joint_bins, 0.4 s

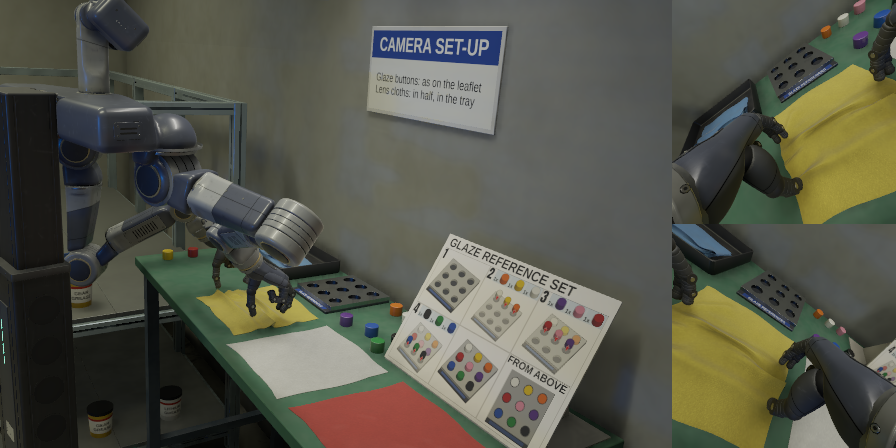R joints 74 78 -133 136 8 -70 101, 334 -211 43, 3 8 -100, 98 -21 1, 55, tips 15 12 125, 23 81 126, 6 83 125, -10 40 66, -22 39 59. L joints -34 4 -9 117 -15 -85 29, 372 -15 43, 0 -8 -100, -98 21 -2, 64, tips 15 -7 124, 24 -86 125, 6 -86 125, -10 -40 66, -22 -39 60. Torso joints 608. Base. Camera -525 -1304 627, 67 69 -26, 73 -68 6

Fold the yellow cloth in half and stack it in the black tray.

125 131 132 121 132 134 128 112 128 134 128 128 122 128 128 122 128 128 128 128 128 128 128 130 131 129 122 128 134 126 136 128 124 128 128 132 128 128 132 128 128 128 128 128 128 128 127 128 128 128
